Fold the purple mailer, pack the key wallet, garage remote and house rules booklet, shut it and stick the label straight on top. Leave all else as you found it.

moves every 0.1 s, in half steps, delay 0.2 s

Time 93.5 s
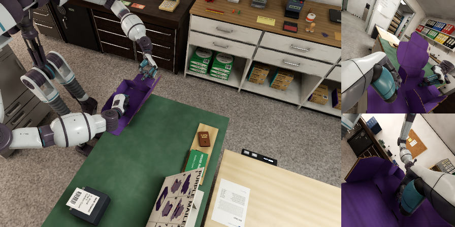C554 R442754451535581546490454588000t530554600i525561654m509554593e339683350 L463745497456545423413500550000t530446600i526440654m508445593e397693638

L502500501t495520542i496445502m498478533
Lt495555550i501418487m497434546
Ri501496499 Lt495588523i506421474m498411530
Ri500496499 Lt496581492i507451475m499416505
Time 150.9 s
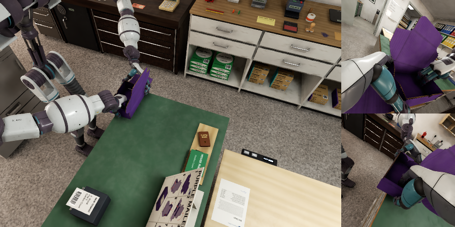C554 R433751435498600495534505594027t521540653i530588655m506588654e348658343 L450750480467545417407500537119t522518648i530359646m506364652e417678633

Rt500502500
Rt500502499i500496499m500499500
Rt501512496i500489498m500495499
Rt500510499i500492500m500492501
Rt503524491i501494501m500488497
Rt503525490m500487495
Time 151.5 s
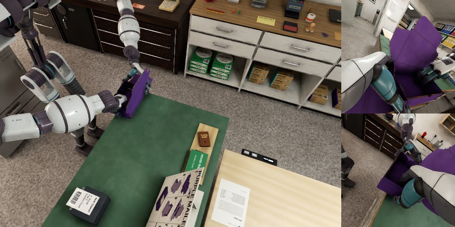C554 R433751435498600495534505594020t522544652i530584654m506586654e348658343 L450750480467545417407500537119t522518648i530359646m506364652e417678633

Rt503524489m500487494
Ri500498500m500487494
R502498507m500488494
Ri500497500
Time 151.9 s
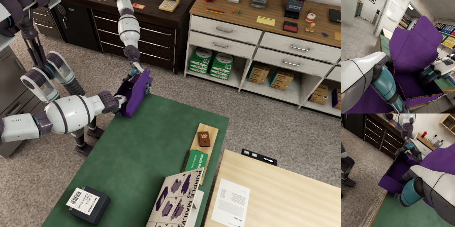C554 R433752434498600495534506594006t522553650i531581656m506577652e347658343 L450750481467545417407499537119t521518648i529359646m506363652e417678634

Ri500497500m501488494
hold
hold
R502500507t499492503i499495499m500505503
R500502506t500495502i499493498m500504503
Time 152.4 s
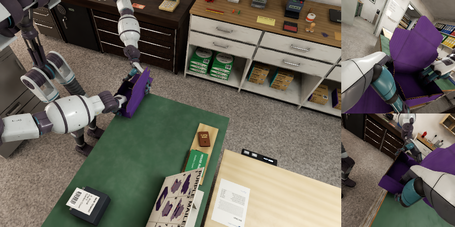C554 R433752434498600495534505594005t522552650i531578656m505576651e348658343 L450750481467545417407499537119t520518648i529359646m506363652e417678634

R500504506t500499501i499492498m500503502
Rt501505498i500495498
R500504500t501507498i500496499m500499500
hold
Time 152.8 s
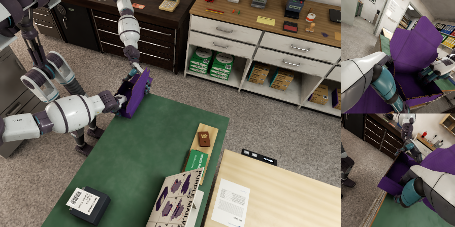C554 R433752435498600495534505594011t521546653i530574655m505580654e348659343 L450750481467545417407500537119t521518648i530359646m506363652e417678634

hold
hold
R502500501t500504499i500498500
Rt500501500i500499500
R502498501t500499500i500501500
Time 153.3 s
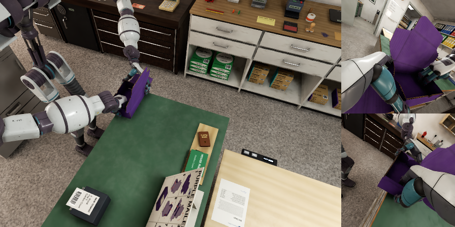C554 R433752435498600495534505594009t522547652i530573655m505579654e348659343 L450750481467545417407500537119t521518648i530359646m506363652e417678634

R500496500m500501500
R500496500i500501500m500502500
R500496500t500500499i500500499
R500496500t500498499i500502499m500504500
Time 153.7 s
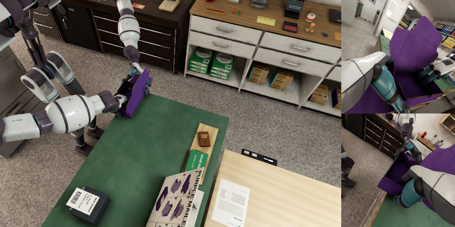C554 R433752435498600495534505594012t521545653i530575655m505579654e348659343 L450750481467545417407500537119t522518648i530359646m506364652e417678634

Rt500491500i500507499m500506500
Rt500489500i500508499m500505500
Rt500491501i499507500m500502501
Rt500496501m500499500
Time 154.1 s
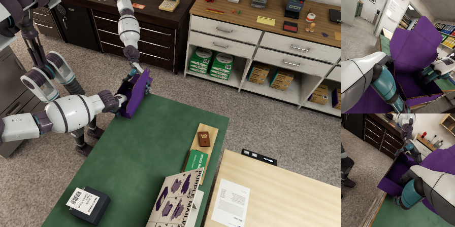C554 R433751435498600495534505594022t521540652i530580654m505584654e348658343 L450750481467545417407500537119t522518648i530359646m506364652e417678634

Rm500498500
Ri500499500m500498500 Lt498488503m500515503
Ri500497500m500497500 Lt498492502i500503501m500513502
Lt498495501i500501501m500511502
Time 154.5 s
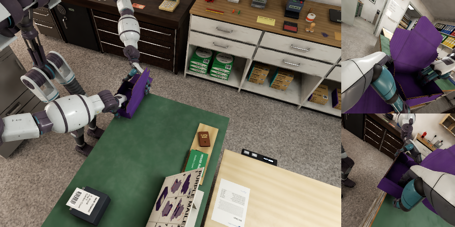C554 R433751435498600495534505594032t521533653i529586654m505585654e348658343 L450750481467545417407500537119t522518648i530359646m506364652e417678634

Rm501498500 Lt498497500i500501500m499510501
Ri501498500m501498500 Lt498498500i500501500m499509501
Lt499499500i500501500m499508501
Lt499499500
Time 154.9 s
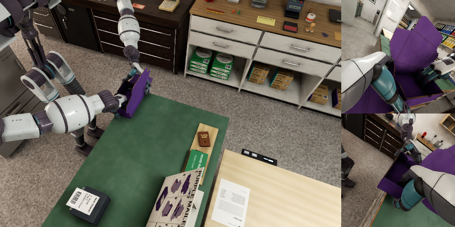C554 R433751435498600495534505594030t521533653i529583654m506584655e348659343 L450750481467545417407500537119t521519648i530358645m506363652e417678634

Rm500499499 Lt499499500i500499500m499508502
Rt500501500m500498499 Lt499499500
R502492501t500505500i499500500m499499500
R502484504m499500500 Lt499497501i500503502m499510503
R503486503t500505500 Lm499509502
Rt500505500
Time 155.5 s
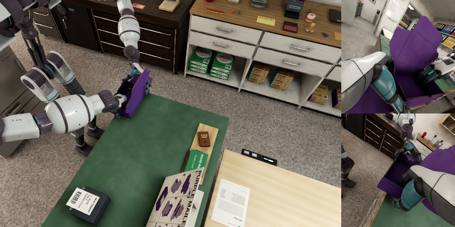C554 R433751435498600495534505594028t521534653i530583655m506583654e348658343 L450751481467545417407499537119t522521647i530358645m506364652e417678634

Rt500504500 Li500501501
Rt500504500 Lt498497501
R500500500t500503499i500497499m500498499
Rt501513495i500490497m501494498
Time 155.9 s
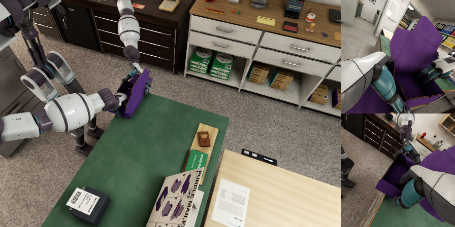C554 R434749436498600495534505594023t521540653i529583655m505583655e348658343 L450750481467545417407500537119t522521647i530359646m506364653e417678634

Rt502522492i500484495m501491497
Rt503525490i500484495m501492497
Rt502522492i500489497
Rm500497499
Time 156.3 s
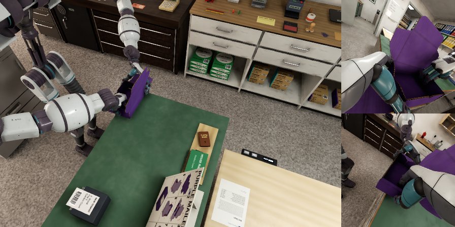C554 R434749435498600495534505594013t522544652i529577653m506578653e348658343 L450750481467545417407500537119t521521647i530358646m506364653e417678634

R502500504m500498500
R502504504t502519493i500492498
R502506504t502520493i500491498m500497500 Lt501497501
R500506506i500491497
R500508506t502520492m500497499
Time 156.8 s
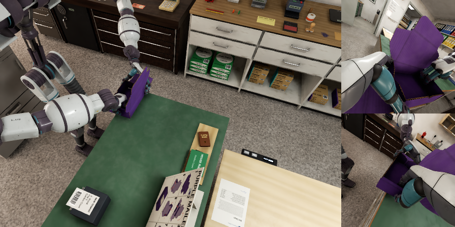C554 R433750435498600495534505594004t522548651i530573652m506574652e348658343 L450750481467545417407499537119t520521647i530358646m506364653e417678634

R502512504m500497499
R502514504
hold
R502514504i499490497
